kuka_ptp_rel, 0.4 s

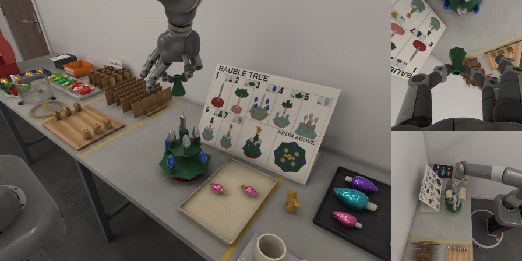R joints -55 30 -73 109 40 80 147, 612 84 286, 26 40 -88, -84 54 -1, 19, tips 0 -22 175, 30 95 176, 0 21 177, -30 100 175. Torso joints 744. Base. Camera 127 -452 571, 60 57 -56, 68 -73 -2

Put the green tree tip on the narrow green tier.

PTP_REL {A1 -11.63, A2 -8.56, A3 -17.02, A4 10.66, A5 -2.93, A6 -5.77, A7 4.65}
GRIP(4.9)
